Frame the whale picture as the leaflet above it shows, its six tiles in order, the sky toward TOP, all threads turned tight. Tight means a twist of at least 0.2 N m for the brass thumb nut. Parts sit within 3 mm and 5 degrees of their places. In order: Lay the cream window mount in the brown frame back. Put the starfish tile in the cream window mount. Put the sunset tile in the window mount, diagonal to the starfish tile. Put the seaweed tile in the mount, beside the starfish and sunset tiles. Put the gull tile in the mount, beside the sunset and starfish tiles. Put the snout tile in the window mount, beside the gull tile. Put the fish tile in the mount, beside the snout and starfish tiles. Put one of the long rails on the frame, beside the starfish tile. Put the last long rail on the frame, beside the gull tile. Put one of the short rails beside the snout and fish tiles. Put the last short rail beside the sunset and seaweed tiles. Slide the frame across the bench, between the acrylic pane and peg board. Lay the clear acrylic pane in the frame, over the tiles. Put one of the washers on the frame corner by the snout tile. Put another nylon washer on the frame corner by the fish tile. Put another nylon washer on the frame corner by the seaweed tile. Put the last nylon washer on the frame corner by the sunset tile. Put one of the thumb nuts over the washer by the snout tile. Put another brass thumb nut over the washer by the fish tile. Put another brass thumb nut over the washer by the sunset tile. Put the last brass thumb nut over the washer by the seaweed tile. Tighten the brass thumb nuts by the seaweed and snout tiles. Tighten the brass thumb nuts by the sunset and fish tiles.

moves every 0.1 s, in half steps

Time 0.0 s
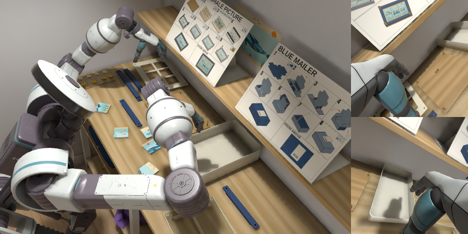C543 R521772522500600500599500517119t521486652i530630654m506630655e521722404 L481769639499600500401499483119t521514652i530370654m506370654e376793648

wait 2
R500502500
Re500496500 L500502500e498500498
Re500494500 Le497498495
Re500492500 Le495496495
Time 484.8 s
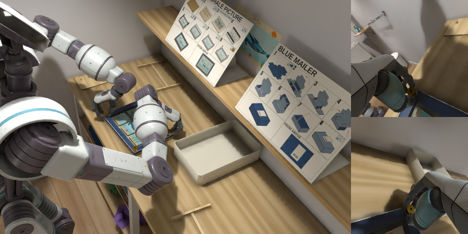C543 R510824570500600500600500490016t512539652i534572653m509579655e495773457 L427825595500600500600500496016t519461653i534422655m509427653e360726623

Rt504493500i500510500m500507500 Lt502508500i500493499m500492500
Rt507489501i501515501m500509500 Lt503512500i500492499m500489501
Rt509488501i500516501m500505500 Lt503513500i499494499m500491501
Rt509490501i499507501m500501500 Lt502511500i499498500m500494501
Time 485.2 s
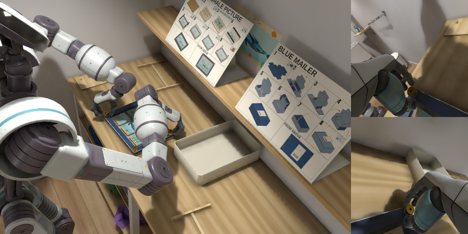C543 R510824570500600500599500490036t519531652i535586654m509588655e495773457 L427825595499600500600501496034t521470653i534414654m509417654e360727623

Rt507493501i499501501 Lt502507500
Rt505496501i499497500 L500500500
R500496502 L500494500t501501501
R500488502t501500501 L500486500t500498501
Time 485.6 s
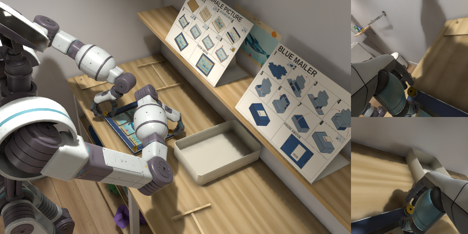C543 R510824570500600500599500490042t525524653i534586655m509586655e495773457 L427825595499600500600501496042t523476653i533414655m509414654e360726623

R500470500t498503500 L500470500t499495500
R500456500t496505500 L500458500t499495500
R500454500e513482506 L500456500t499496500
R500462500e513482506 L500464500
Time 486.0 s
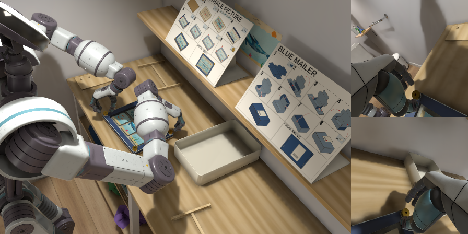C543 R510816570500600500599500490038t522528654i533586655m509586655e497770458 L427817595500600500600500496037t522471653i533414655m509414654e358723624

R500478500 L500478500
hold
hold
hold
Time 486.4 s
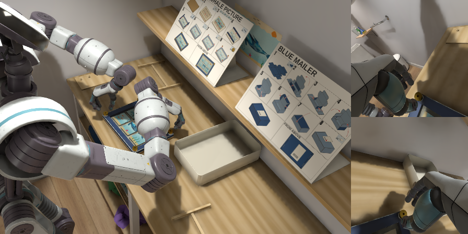C543 R510813570500600500599500490037t522529654i533586655m509586655e498769458 L427814595499600500600501496036t522470653i533414655m509414654e358722624

R489488494500490500500t499499500i500501500m500501500 L502496502500490500500t499501500i500499500m500498500
R476474486500478500500t499496500i500505500m500504500 L506492503500478500500t499505500i500495500m500495500e502492502
R458458474500460500500t499492500i500508500m500508500 L509486506500462500500t500508500i500492500m500492500
R443446466500444500500t500490500i500511500m500510500 L513484508500448500500t500511500i500489500m500490500
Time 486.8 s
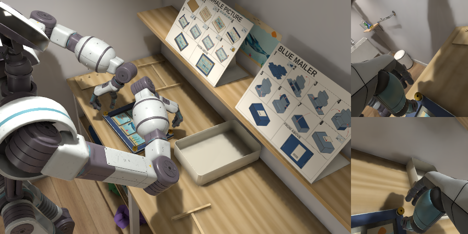C543 R505808567501600500600499506044t521526654i533590655m509590655e501768453 L428812596499600500599501512044t521474653i533410655m509410654e357721625

R432446458500436500500m500508500e547474429 L514482511498438500500
R426450457500432502500e545470427 L516480511498432500500
R424460456497430504500e541472428 L516478511498430500500
R426470457497428504500e535472429 L516480511500432500500
